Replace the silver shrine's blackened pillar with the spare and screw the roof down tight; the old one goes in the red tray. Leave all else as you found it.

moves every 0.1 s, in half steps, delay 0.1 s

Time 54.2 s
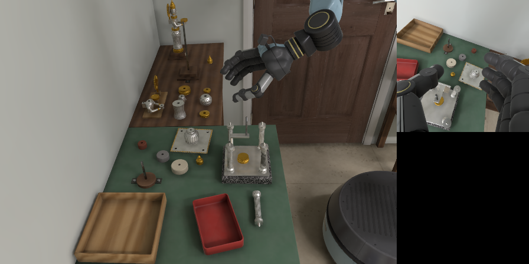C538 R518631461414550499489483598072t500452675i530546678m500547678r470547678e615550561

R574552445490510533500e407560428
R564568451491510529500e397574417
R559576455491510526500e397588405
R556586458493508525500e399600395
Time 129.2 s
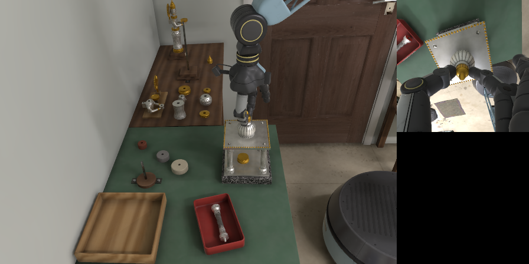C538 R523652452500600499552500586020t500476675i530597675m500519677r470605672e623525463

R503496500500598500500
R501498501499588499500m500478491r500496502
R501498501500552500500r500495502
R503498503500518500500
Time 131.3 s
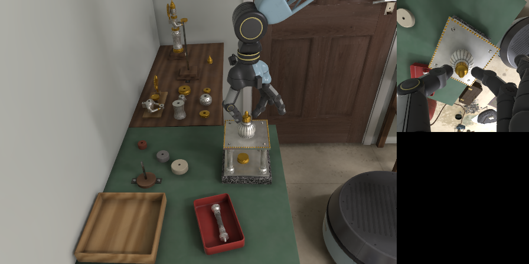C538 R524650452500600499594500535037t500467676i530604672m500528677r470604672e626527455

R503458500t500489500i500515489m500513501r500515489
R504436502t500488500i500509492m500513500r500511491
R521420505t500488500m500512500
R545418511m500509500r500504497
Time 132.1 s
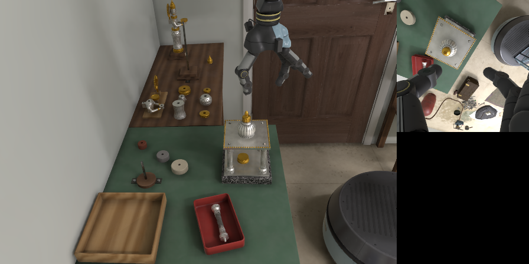C538 R537626455499600499594501535078t500448676i530624658m500550678r470624657e643514463

R531480507
R512492505
hold
hold
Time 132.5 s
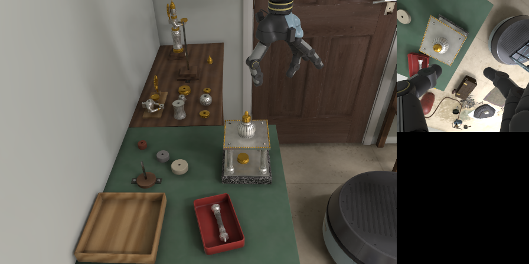C538 R543622457500600499594500535079t500448676i530625657m500550678r470624657e651510467

hold
hold
hold
hold
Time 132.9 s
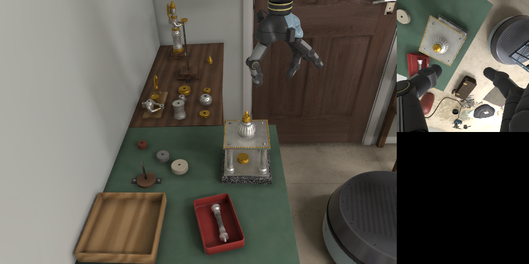C538 R543622457500600500594500535079t500448676i530625657m500550678r470624657e650510467

hold
hold
hold
hold
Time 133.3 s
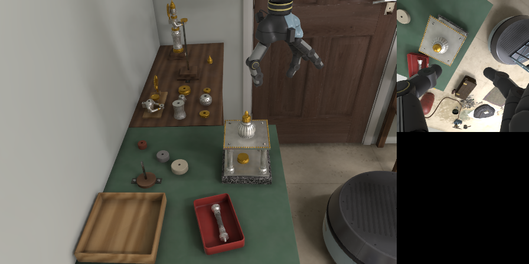C538 R543622457500600500594500535079t500448676i530625657m500550678r470624657e650510467

done
